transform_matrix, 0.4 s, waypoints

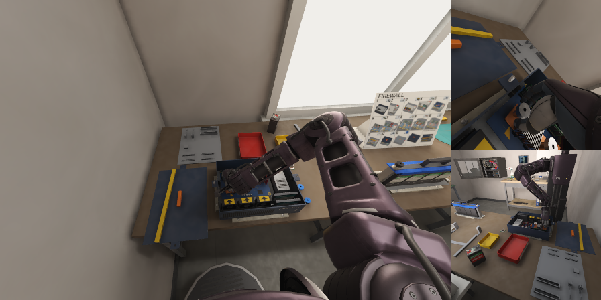R 454 -99 59, -1 -1 -100, 100 8 -1, 28, tips 12 19 105, 20 59 105, 5 60 106, -8 34 51, -18 32 46. Base. Head -12 48. Camera 128 -19 658, 65 -14 -74, -21 -98 0
matrix: -0.084 0.996 -0.012 0.454 0.996 0.084 -0.009 -0.099 -0.008 -0.013 -1.000 0.059; gripper: 0.028; thumb: 0.012 0.019 0.105; index: 0.020 0.059 0.105; middle: 0.005 0.060 0.106; ring: -0.008 0.034 0.051; little: -0.018 0.032 0.046
base: 0.000 0.000 0.000
head: -0.211 0.837

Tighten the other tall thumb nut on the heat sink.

matrix: -0.626 0.780 0.002 0.456 0.780 0.626 -0.005 -0.100 -0.005 -0.001 -1.000 0.060; thumb: 0.013 0.019 0.105; middle: 0.006 0.060 0.106; ring: -0.008 0.035 0.054; little: -0.018 0.033 0.050
